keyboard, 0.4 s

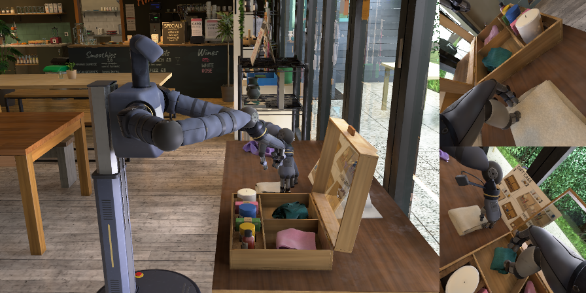R 176 539 1494, 0 100 0, 89 -1 45, 26, tips 15 26 124, 24 67 126, 6 67 125, -10 40 66, -22 39 60. L 251 711 1667, 0 99 12, -2 -12 99, 16, tips 15 -32 124, 24 -63 125, 6 -62 125, -10 -40 66, -21 -39 60. Base. Camera 743, 0 30 95, 100 2 0

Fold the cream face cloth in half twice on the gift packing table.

L> w5 x12 thumb -1 -5 0 index 0 5 0 middle 0 6 0
